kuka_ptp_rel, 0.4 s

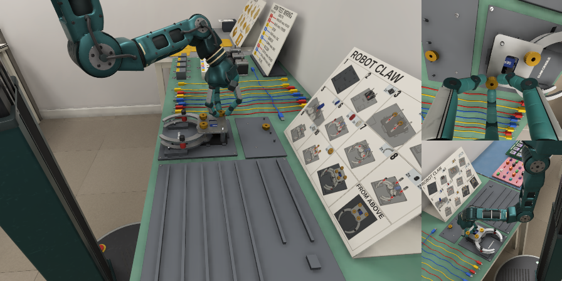R joints -6 -3 101 -32 -75 -125, 408 -23 70, -1 0 -100, -68 73 1, 24, tips 0 -20 151, 17 10 151, -18 11 152. Torso joints 811. Base. Camera 17 -581 446, 43 69 -58, 84 -54 -2

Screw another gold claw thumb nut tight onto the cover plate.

PTP_REL {A1 6.94, A2 -3.22, A3 3.18, A4 22.61, A5 12.65, A6 -38.53}
GRIP(8.8)
SET_thumb({thumb_x 0.0, thumb_y 7.3, thumb_z -2.9})
SET_index({index_x -10.2, index_y -5.6, index_z -5.1})
SET_middle({middle_x 11.6, middle_y -7.2, middle_z -5.8})
